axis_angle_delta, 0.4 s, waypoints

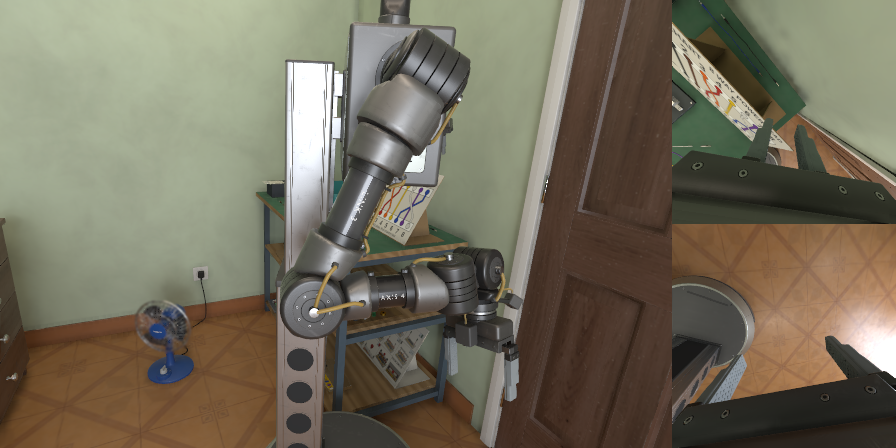R 224 -275 805, 11 -19 -98, 56 -80 22, 110. L 343 653 1127, 20 13 -97, 87 -47 12, 31. Base. Camera -59 -873 1265, 1 96 -28, 100 0 5

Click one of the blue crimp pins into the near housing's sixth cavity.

right position: 0.1 0.1 0.0; rotation: -0.91 0.41 -0.05 0.1
left position: 2.6 8.0 -9.4; rotation: -0.44 -0.23 0.87 20.7; gripper: 4.2
base: 0.0 0.0 0.0
